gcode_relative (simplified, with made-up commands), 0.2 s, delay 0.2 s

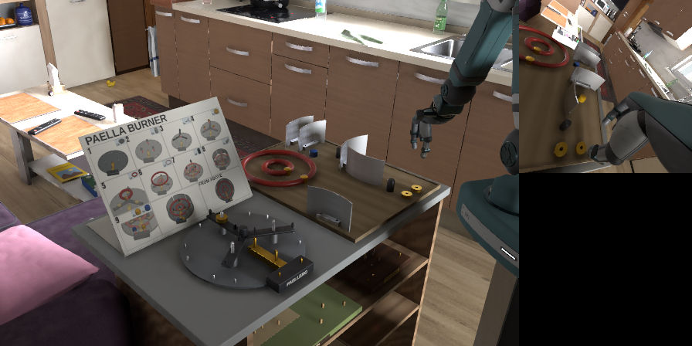R 43 -415 153, 1 0 -100, -8 -100 0, 27, tips 15 17 124, 15 76 126, 6 44 74. Base. Camera 778 742 751, -21 -86 -46, -97 23 1

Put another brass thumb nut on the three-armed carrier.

G91 G1 X-1.7 Y-0.8 Z-15.0 A-0.1 B0.1 C-0.1 S27.3
